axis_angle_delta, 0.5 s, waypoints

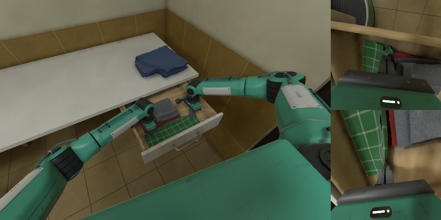R 578 -366 699, -12 -2 -99, 98 15 -12, 3. L 540 -88 701, -11 -1 -99, 99 12 -12, 2. Base. Head -20 52. Camera 127 -28 1431, 58 -21 -79, -34 -94 0

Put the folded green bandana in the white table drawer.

right position: 0.3 0.0 -0.8; rotation: -0.26 0.96 -0.02 0.7; gripper: 0.4
left position: 0.4 0.1 -0.8; rotation: -0.03 0.87 0.50 1.0; gripper: 0.4
base: 0.0 0.0 0.0
head: 0.1 0.0
